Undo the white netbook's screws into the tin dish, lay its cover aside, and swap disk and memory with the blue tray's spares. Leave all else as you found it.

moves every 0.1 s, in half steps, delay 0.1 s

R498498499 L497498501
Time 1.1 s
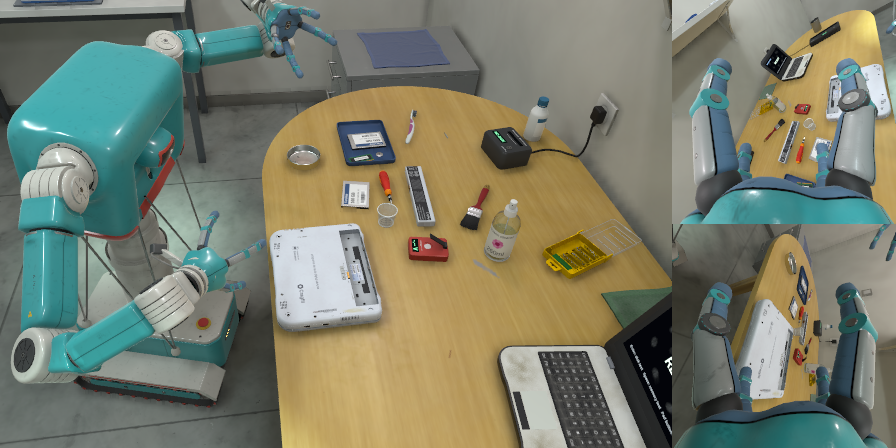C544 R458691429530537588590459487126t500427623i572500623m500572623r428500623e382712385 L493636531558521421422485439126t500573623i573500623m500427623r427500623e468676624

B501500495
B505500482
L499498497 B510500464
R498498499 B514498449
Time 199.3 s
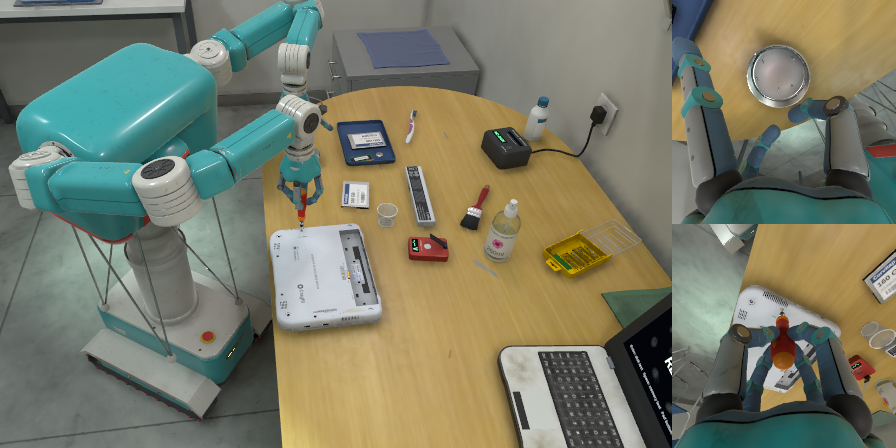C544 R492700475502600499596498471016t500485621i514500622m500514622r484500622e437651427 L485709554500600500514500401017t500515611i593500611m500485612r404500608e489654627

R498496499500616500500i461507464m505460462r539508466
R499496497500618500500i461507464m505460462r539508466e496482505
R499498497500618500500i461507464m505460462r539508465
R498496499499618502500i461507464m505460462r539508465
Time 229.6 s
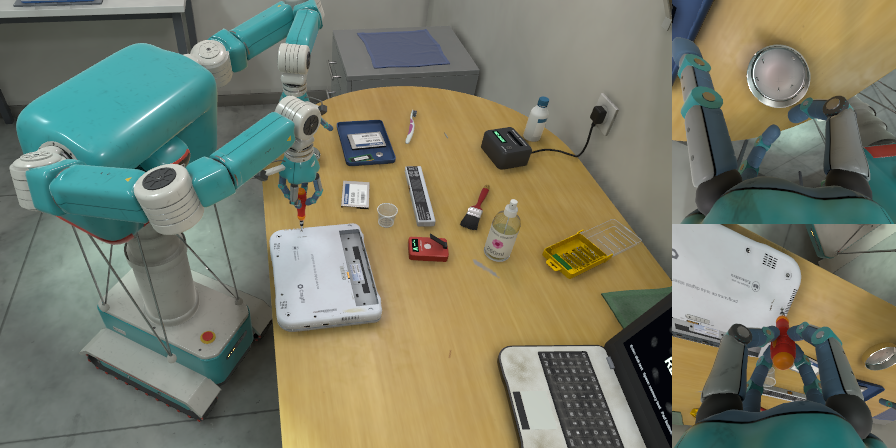C544 R491699475501600502537497593016t500484621i514500622m500514622r484500622e437654426 L485709554500600500514500401017t500515611i593500611m500485612r404500608e489654627

R501498503500618500500i461507465m504460463r539508466e499488504
R500498500500618500500i461507464m504460462r539508466
R500496500499618502500i461507464m504460462r539508466e497480507
R501498498499618502500i461507464m504460462r539508466
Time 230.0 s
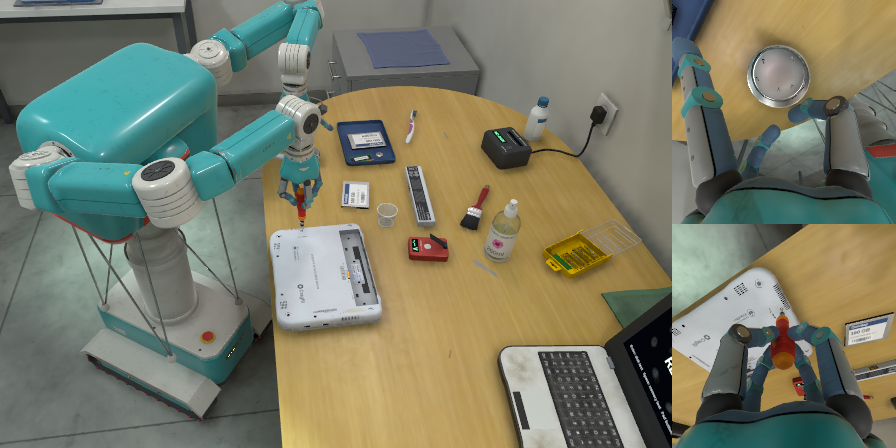C544 R492699476503600500595498531016t500484621i514500622m500514622r484500622e437652427 L485709554500600500514500401017t500515611i593500611m500485612r404500608e489654627

R500496500500618500500i461507465m504460462r539508466
R498496499500618500500i461507465m504460462r539508466
R498498499500618500500i461507465m504460462r539508466e498486506
R498498499499618502500i461507464m504460462r539508466
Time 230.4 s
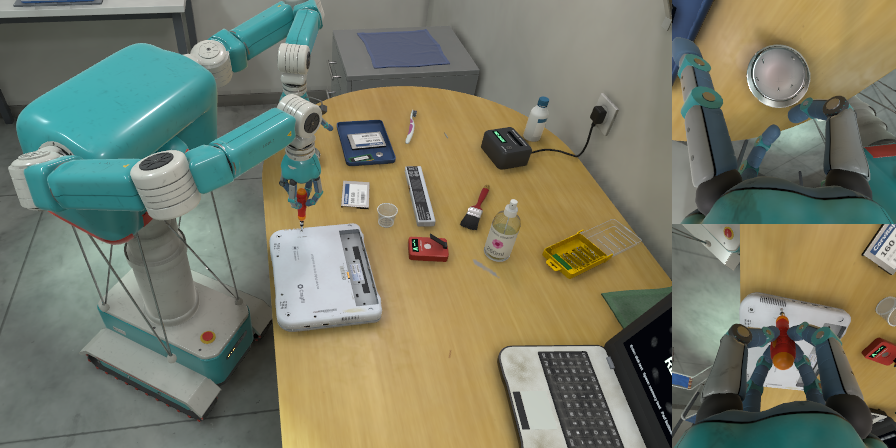C544 R492699475502600498585498447016t500484621i514500622m500514622r484500622e436649428 L485709554500600500514500401017t500515611i593500611m500485612r404500608e489654627

R499496497499618502500i461507464m504460462r539508466e498482510
R499498497500616500500i461507465m504460462r539508466
R498498499500616500500i461507465m504460462r539508466
R496502500500584500500i461507465m504460462r539508466
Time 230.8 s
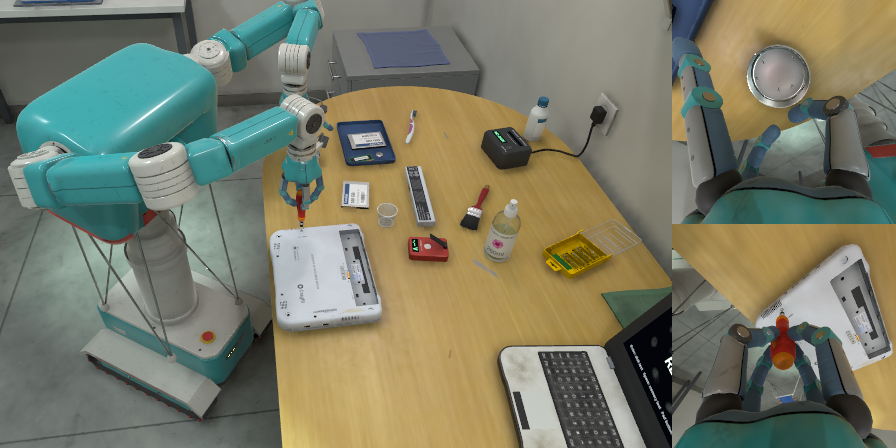C544 R492699474500600498514498401016t500484621i514500622m500514622r484500622e436645430 L485709554500600500514500401017t500515611i593500611m500485612r404500608e489654627

R497506501i461507464m504460462r539508466
R497506501500472500500t500527481i464508470m505463468r536509471
R500506500500418500500t500529478i462508466m505461464r539508467e503512497
R499506502500388500500i461507465m504460461r539508466
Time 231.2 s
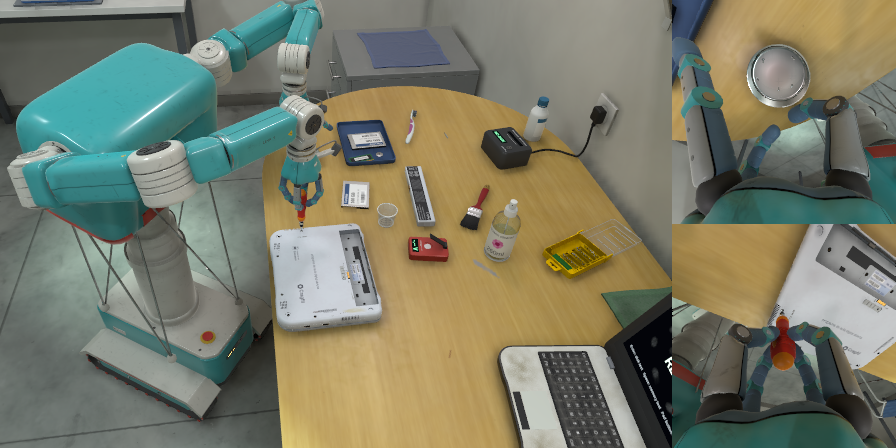C544 R492700475500600498486498401016t500484622i514500622m500514622r484500622e436645430 L485709554500600500514500401017t500515611i593500611m500485612r404500608e489654627

R499506502500380500500i461507465m504460461r539508466
R499506502500380500500i461508465m504461463r539508466e501516492
R499504502500380500500i461508465m504461463r539508466
R497504503501378498500i461508465m504460463r539508466
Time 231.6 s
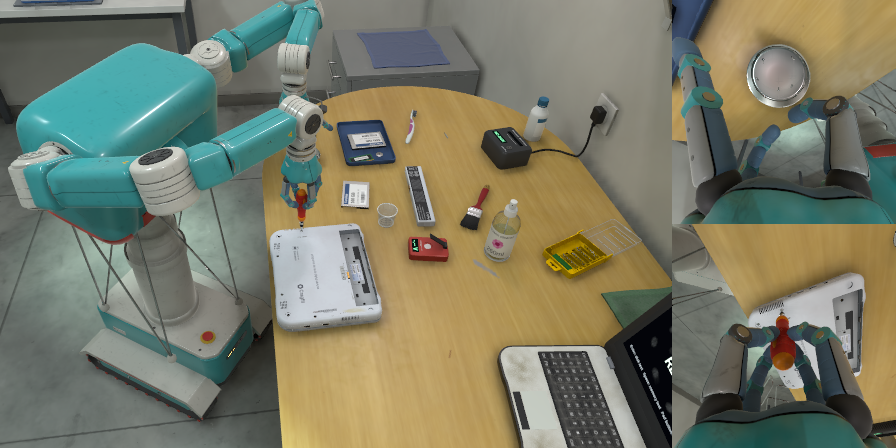C544 R492700475501600498563498422016t500484621i514500622m500514622r484500622e436647429 L485709554500600500514500401017t500515611i593500611m500485612r404500608e489654627

R497504503501378498500i461508465m504460462r539508466
R497504501499378497500i461508465m504460462r539508466e501516492
R497504501498378499500i461508465m504460463r539508466
R497504501500380500500i461508465m504460463r539508466
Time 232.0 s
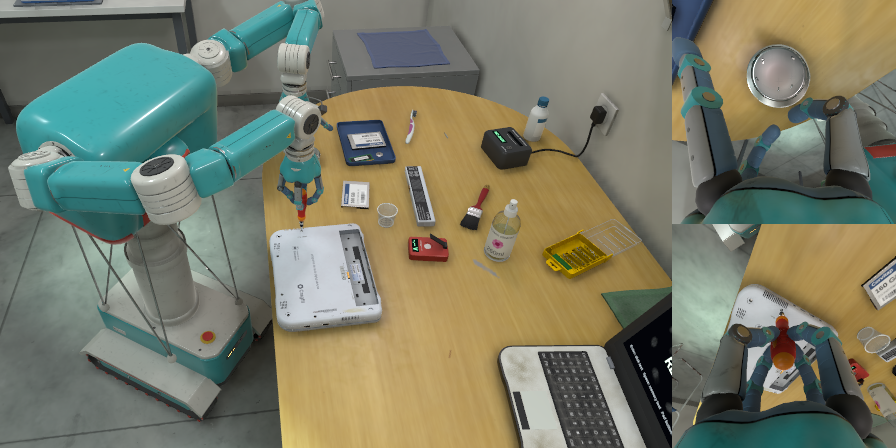C544 R492700475503600500600497499016t500484621i514500622m500514622r484500622e437651427 L485709554500600500514500401017t500515611i593500611m500485612r404500608e489654627

R498504499500378500500i461508465m504460462r539508466e502518494
R496504499501378498500i461508465m504460462r539508466
R496504500501380498500i461508465m504460462r539508466
R496504499500378500500i461508465m504460462r539508466e503514499
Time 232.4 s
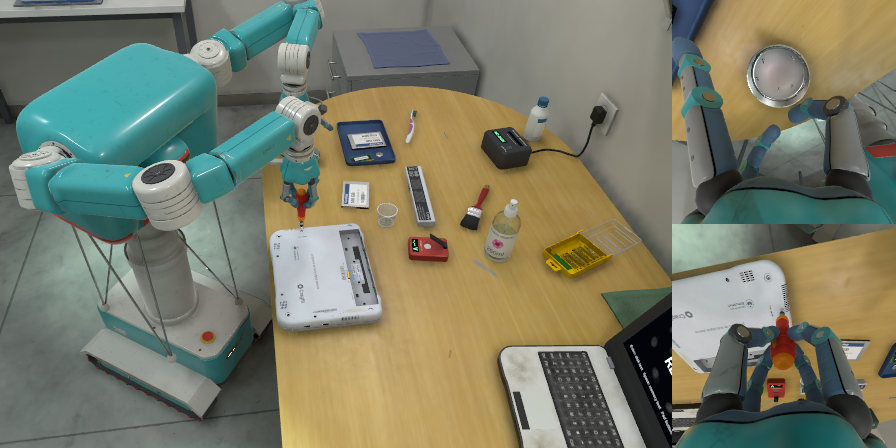C544 R491700476502600502566497575016t500484621i514500622m500514622r484500622e437654426 L485709554500600500514500401017t500515611i593500611m500485612r404500608e489654627

R498504499498378499500i461508465m504460463r539508466
R498504499501378498500i461508465m504460463r539508466
R499504497501378498500i461508465m504460462r539508466
R499504497501378498500i461508465m504460462r539508466e504510501
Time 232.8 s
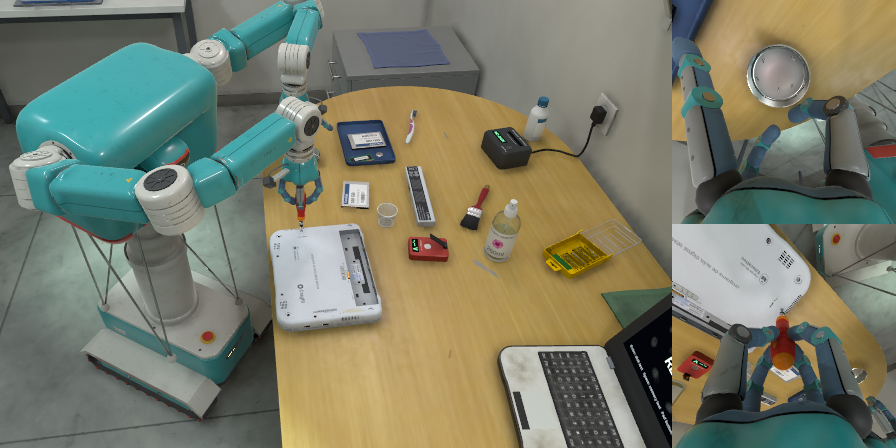C544 R491700475500600502484498599016t500484621i514500622m500514622r484500622e438656426 L485709554500600500514500401017t500515611i593500611m500485612r404500608e489654627

R498504499500378500500i461508465m504460463r539508466
R499504497500378500500i461508465m504461463r539508466
R501504498501378498500i461508465m504460462r539508466
R500504500501378498500i461508465m504460462r539508466e503508503
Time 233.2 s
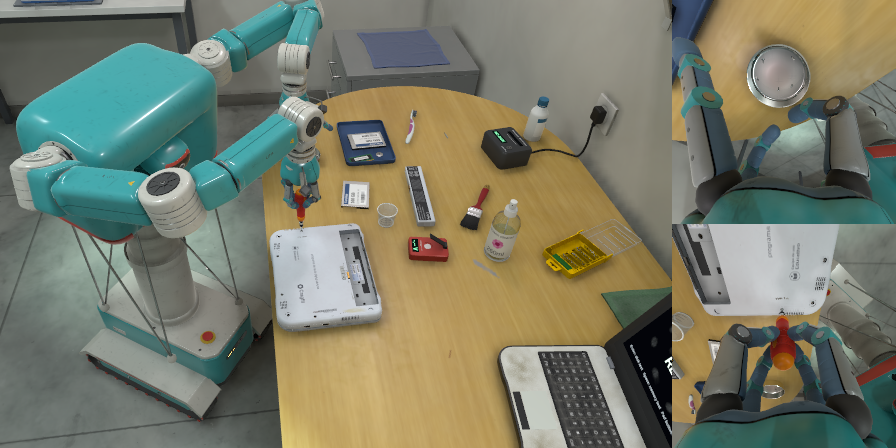C544 R491700475498600502414497551016t500484621i514500622m500514622r484500622e438658427 L485709554500600500514500401017t500515611i593500611m500485612r404500608e489654627

R500504500501380498500i461508465m504460463r539508466
R500504500500412500500i461508465m504460463r539508466
R500504500500460500500i461508465m504461463r539508466
Ri461508465m504460462r539508466
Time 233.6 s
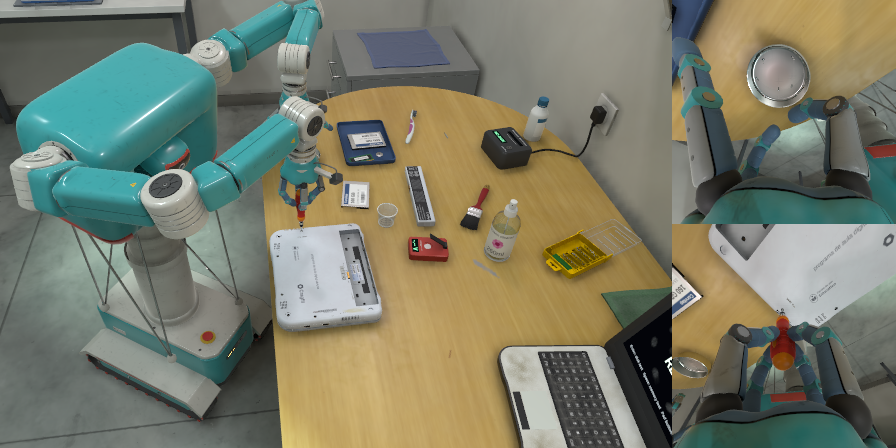C544 R491700475498600500403498476016t500484621i514500622m500514622r484500622e439659427 L485709554500600500514500401017t500515611i593500611m500485612r404500608e489654627

R498504499500496500500i461508465m504460462r539508466
Ri461508465m504460463r539508466
Ri461508465m504461463r539508466
R498500499t500529477i461508465m504461463r539508466
